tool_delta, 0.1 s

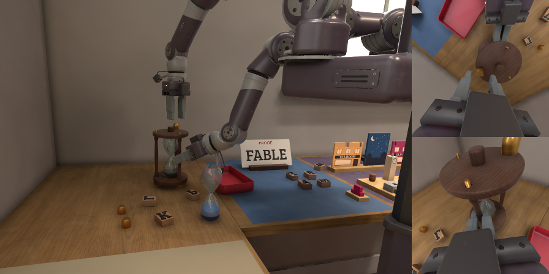R -82 259 857, -76 50 41, 47 0 88, 12. L -105 122 944, 0 100 1, -65 0 -76, 42. Base. Camera 365, 1 21 98, 100 -3 0

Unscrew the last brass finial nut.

R499500501500500500488 L500500503 B500500500
